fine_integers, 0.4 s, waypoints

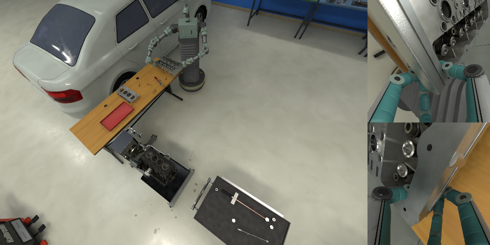R 361 -522 832, -51 35 -78, 57 -54 -62, 25, tips 0 -23 143, 9 16 146, 1 21 138. L 418 -133 847, -40 -62 -68, -35 -58 74, 26, tips 0 23 144, -2 -18 142, -12 -19 142. Base. Camera 2388 177 2515, -49 -10 -87, -6 99 -9
36136,-52168,83184,-23057,-10352,4604,2542,0,-2312,14267,894,1586,14600,142,2077,13803,41770,-13309,84748,22426,-6394,-2995,2625,0,2298,14391,-221,-1819,14246,-1195,-1855,14159,0,0,0

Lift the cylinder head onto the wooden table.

36344,-52214,83688,-22793,-10119,4677,1012,0,-479,13211,-2347,-1383,11105,1249,-679,12208,42042,-13387,85438,22112,-6022,-3170,1113,0,-117,13010,-2848,1633,10916,1283,741,12047,11,-10,2
